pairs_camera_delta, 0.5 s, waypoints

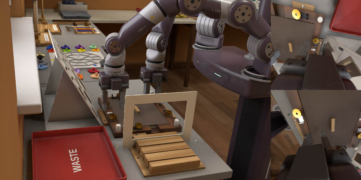R 64 31 1238, -6 92 38, -96 6 -29, 36. L -79 56 1119, -6 92 38, -96 6 -29, 50. Base. Camera 549, 6 -93 -37

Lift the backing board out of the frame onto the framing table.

R: position x=-59 y=+34 z=-24 rotation rx=+0.0 ry=+0.0 rz=+0.2 | L: position x=+14 y=+7 z=-60 rotation rx=-0.1 ry=+0.4 rz=+0.0 | base forward=+0 left=+0 turn_left=+0.0
